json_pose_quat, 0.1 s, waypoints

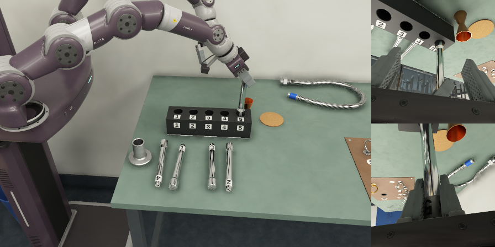R 677 127 217, 56 19 -80, -32 95 0, 23. L 574 217 223, 28 -42 -86, 89 45 7, 94. Base. Camera 577 -874 812, -9 78 -62, 99 10 -2
{"right": {"position": [0.677, 0.127, 0.217], "rotation": [0.309, -0.154, 0.937, 0.053], "gripper": 0.023}, "left": {"position": [0.574, 0.217, 0.223], "rotation": [0.238, 0.513, 0.818, -0.108], "gripper": 0.094}, "base": [0.000, 0.000, 0.000]}

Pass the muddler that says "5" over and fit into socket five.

{"right": {"position": [0.677, 0.127, 0.207], "rotation": [0.317, -0.152, 0.934, 0.058], "gripper": 0.000}, "left": {"position": [0.573, 0.217, 0.223], "rotation": [0.243, 0.513, 0.816, -0.111]}}
